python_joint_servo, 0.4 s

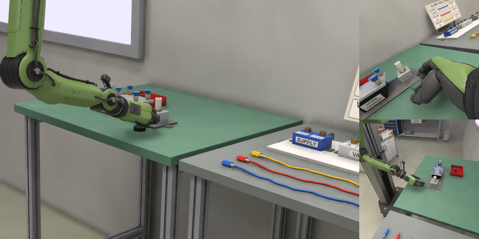R joints -18 8 92 -11 75, 451 -185 878, 62 54 -57, 66 -75 0, 54, tips 15 12 124, 24 81 125, 7 81 125, -10 41 66. Torso joints 871. Base. Camera -894 -1442 1354, 75 61 -25, 64 -77 4
arm.servo_j([-0.323, 0.133, 1.606, -0.183, 1.316])
arm.gripper.move(0.054)
arm.move_thumb(0.015, 0.012, 0.124)
arm.move_index(0.024, 0.081, 0.125)
arm.move_middle(0.007, 0.081, 0.125)
arm.move_ring(-0.010, 0.041, 0.066)
torso.move(0.871)
base.move(0.000, 0.000, 0.000)

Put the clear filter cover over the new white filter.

arm.servo_j([-0.323, 0.135, 1.607, -0.186, 1.317])
arm.gripper.move(0.040)
arm.move_thumb(0.015, 0.020, 0.124)
arm.move_index(0.024, 0.073, 0.125)
arm.move_middle(0.007, 0.073, 0.125)
arm.move_ring(-0.010, 0.040, 0.065)
